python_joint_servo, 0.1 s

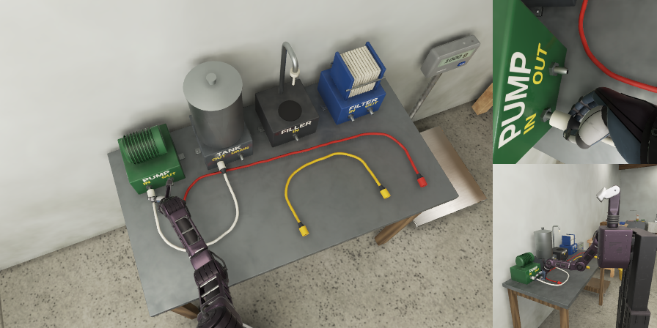R joints 26 13 7 66 20 -62 127, 617 -273 45, 83 42 -38, -18 -44 -88, 16, tips 11 23 104, 19 53 105, 6 49 105, -9 36 47, -18 35 43. Torso joints 801. Base. Camera -16 -206 1488, 31 -26 -91, -69 -73 -3
arm.servo_j([0.453, 0.228, 0.125, 1.157, 0.352, -1.083, 2.223])
arm.gripper.move(0.016)
arm.move_thumb(0.011, 0.023, 0.104)
arm.move_index(0.019, 0.053, 0.105)
arm.move_middle(0.006, 0.049, 0.105)
arm.move_ring(-0.009, 0.036, 0.047)
arm.move_little(-0.018, 0.035, 0.043)
torso.move(0.801)
base.move(0.000, 0.000, 0.000)

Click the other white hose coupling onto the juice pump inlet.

arm.servo_j([0.487, 0.233, 0.125, 1.113, 0.355, -1.080, 2.218])
arm.gripper.move(0.001)
arm.move_thumb(0.018, 0.057, 0.088)
arm.move_index(0.017, 0.034, 0.097)
arm.move_middle(0.004, 0.036, 0.098)
arm.move_little(-0.018, 0.034, 0.043)
